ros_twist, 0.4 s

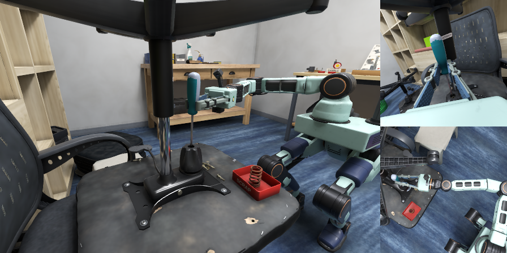R 696 -36 780, 89 45 1, 45 -89 2, 21. Base. Camera 942 390 886, -45 -83 -33, -88 47 0

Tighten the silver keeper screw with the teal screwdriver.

twist: {linear: {x: 0.015, y: -0.016, z: 0.005}, angular: {x: -0.02, y: 0.04, z: 1.16}}
gripper: {position: 0.000}
cmd_vel: {linear: {x: 0.000, y: 0.000}, angular: {z: 0.000}}
